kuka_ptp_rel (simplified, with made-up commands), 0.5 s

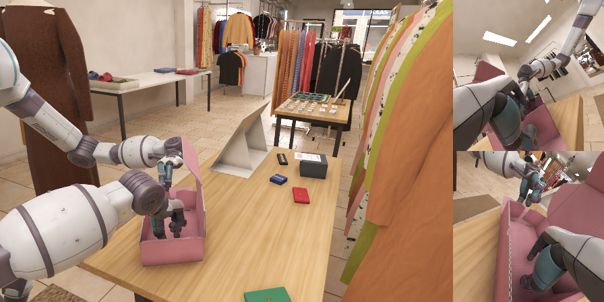R joints 81 41 -64 98 73 -57 -26, 738 -82 24, 9 -3 -100, 34 94 1, 22, tips 20 28 153, 22 87 155, 8 54 93. L joints 49 27 -17 91 111 -71 -70, 681 80 73, 2 -73 -68, -12 67 -73, 33, tips 23 -21 138, 24 -95 139, 8 -54 93. Torso joints 418. Base. Camera 885 -743 581, 0 92 -38, 100 1 4

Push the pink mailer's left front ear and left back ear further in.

R: PTP_REL {A1 0.02, A2 0.01, A3 0.00, A4 0.15, A5 -0.12, A6 -0.03, A7 0.15}
R: GRIP(7.0)
R: SET_thumb({thumb_x 0.7, thumb_y 1.2, thumb_z -0.9})
R: SET_index({index_x -0.2, index_y -1.4, index_z -0.4})
L: PTP_REL {A1 -0.18, A2 -3.55, A3 -3.11, A4 2.75, A5 -4.51, A6 4.10, A7 2.73}
